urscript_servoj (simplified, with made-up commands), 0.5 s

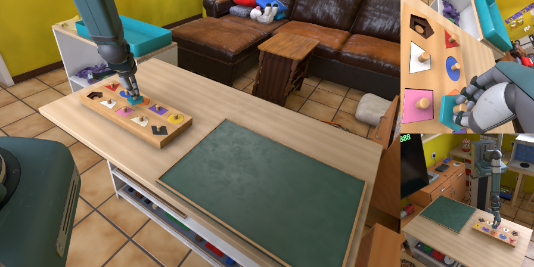R joints 15 57 98 -13 -20, 645 -159 91, 0 -21 -98, 100 0 0, 9, tips 15 34 124, 24 59 125, 7 57 126. Torso joints 729. Base. Camera -133 -208 559, 74 -18 -64, -20 -98 5
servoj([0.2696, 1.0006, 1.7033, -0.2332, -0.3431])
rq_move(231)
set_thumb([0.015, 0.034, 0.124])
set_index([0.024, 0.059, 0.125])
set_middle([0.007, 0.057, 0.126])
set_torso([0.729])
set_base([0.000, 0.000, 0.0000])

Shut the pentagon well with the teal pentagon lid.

servoj([0.0842, 1.0935, 1.4688, -0.0959, -0.3254])
rq_move(255)
set_thumb([0.015, 0.039, 0.123])
set_index([0.024, 0.057, 0.125])
set_middle([0.007, 0.054, 0.124])
set_base([0.000, 0.000, 0.0005])
